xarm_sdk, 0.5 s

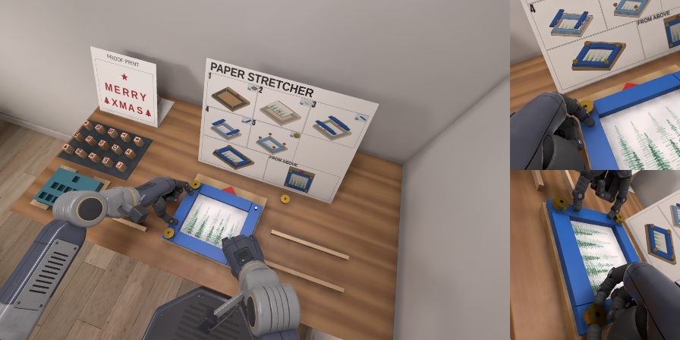R 333 -56 833, 0 1 -100, 70 71 0, 9, tips 14 31 107, 20 65 108, 6 44 69, -10 41 63, -21 41 56. L 411 127 847, -1 -42 -91, -100 3 0, 47, tips 16 -5 124, 15 -89 124, 7 -43 74, -10 -40 66, -21 -39 59. Base. Camera 261 -104 1470, 45 12 -88, 33 -94 4
right.set_servo_cartesian([332.6, -56.0, 832.5, 179.7, -0.2, 135.3])
right.set_gripper_position(79)
right.move_thumb(14.3, 30.9, 107.4)
right.move_index(19.8, 65.1, 108.4)
right.move_middle(6.3, 44.3, 69.4)
right.move_ring(-10.1, 41.2, 62.6)
right.move_little(-21.3, 41.1, 56.4)
left.set_servo_cartesian([411.1, 127.2, 846.6, 179.9, -25.1, -91.6])
left.set_gripper_position(414)
left.move_thumb(16.0, -4.6, 123.6)
left.move_index(14.7, -89.4, 124.4)
left.move_middle(6.6, -43.4, 73.7)
left.move_ring(-10.3, -40.3, 65.7)
left.move_little(-21.4, -39.3, 59.5)
base.move(0.0, 0.0, 0.0)

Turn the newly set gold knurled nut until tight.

right.set_servo_cartesian([333.7, -54.5, 831.9, 179.8, -0.2, 135.2])
right.set_gripper_position(136)
right.move_thumb(18.3, 26.0, 106.0)
right.move_index(18.0, 69.1, 107.5)
right.move_middle(6.3, 44.4, 68.7)
right.move_ring(-10.2, 41.2, 62.7)
right.move_little(-21.3, 41.1, 55.9)
left.set_servo_cartesian([408.7, 126.8, 838.2, 179.7, -24.9, -91.7])
left.set_gripper_position(454)
left.move_thumb(11.1, -1.4, 123.5)
left.move_index(14.8, -91.4, 123.4)
left.move_middle(6.6, -43.4, 73.8)
left.move_ring(-10.4, -40.4, 65.6)
left.move_little(-21.2, -38.5, 59.5)
base.move(0.1, 0.1, 0.0)
